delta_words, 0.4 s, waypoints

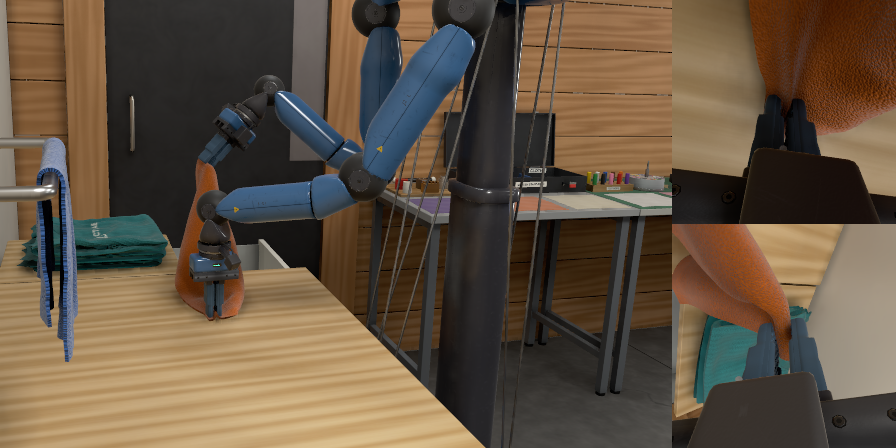R -293 287 1810, -61 73 -29, -44 -62 -64, 13. L -237 568 1551, -1 100 1, 92 0 39, 7. Base. Camera 1384, 1 23 97, 100 -4 0

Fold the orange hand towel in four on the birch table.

R left 1 close 6 L right 1 down 2 tipaway 0 open 1 B500500500
